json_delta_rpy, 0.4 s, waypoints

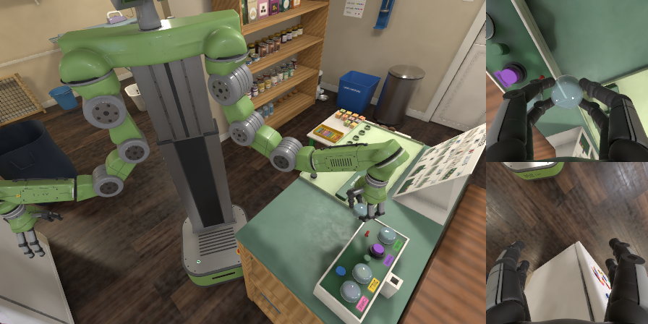R 189 -583 106, 0 0 -100, 100 -10 0, 126, tips 18 -74 147, 18 74 147, -18 74 147, -18 -74 147. L 428 550 155, -1 0 -100, -100 -8 1, 35, tips 18 25 146, 18 -26 146, -18 -26 146, -18 26 146. Base. Camera 801 99 853, -72 11 -69, 22 97 -8

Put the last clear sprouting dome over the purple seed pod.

{"right": {"position": {"x": -0.9, "y": 0.9, "z": 0.8}, "rotation": {"roll": 0.0, "pitch": 0.1, "yaw": 0.6}, "middle": {"middle_x": 0.0, "middle_y": -0.1, "middle_z": 0.0}, "ring": {"ring_x": 0.0, "ring_y": 0.1, "ring_z": 0.0}}, "left": {"position": {"x": 93.6, "y": -0.3, "z": 11.2}, "rotation": {"roll": 0.1, "pitch": -0.5, "yaw": 3.6}, "grip": 0.25, "thumb": {"thumb_x": 0.0, "thumb_y": -0.7, "thumb_z": 0.4}, "index": {"index_x": 0.0, "index_y": 1.5, "index_z": -0.5}, "middle": {"middle_x": 0.0, "middle_y": 3.2, "middle_z": -0.7}, "ring": {"ring_x": 0.0, "ring_y": -3.3, "ring_z": -0.4}}, "base": {"forward": 0.2, "left": -0.3, "turn_left": 0.0}}
